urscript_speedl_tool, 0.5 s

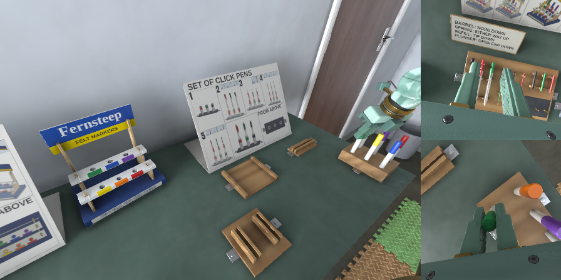R 499 369 526, -5 94 34, 99 0 15, 13. L -528 238 -90, -23 91 35, 83 0 55, 26. Base. Head -33 37. Camera 481, 0 60 80, 100 0 0

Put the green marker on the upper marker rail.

speedl(in_tool([0.044, -0.052, -0.132, 0.01, 0.00, -0.03]), a=5) # right
rq_move(255) # right
speedl(in_tool([0.000, 0.000, 0.000, 0.00, 0.00, 0.00]), a=5) # left
rq_move(194) # left
set_base([0.000, 0.000, 0.000])
set_head([0.00, 0.00])
